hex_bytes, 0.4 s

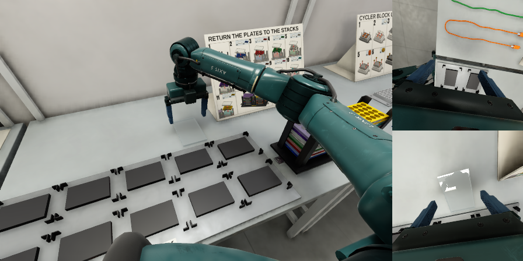R -29 382 483, 0 100 0, 94 0 34, 104. L -495 276 30, -1 100 -2, -31 2 95, 104. Base. Head -18 43. Camera 440, 0 68 73, 100 0 0

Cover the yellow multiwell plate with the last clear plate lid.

7B780F91C7FF8017E10ED8008008008008008000E5800800800800800
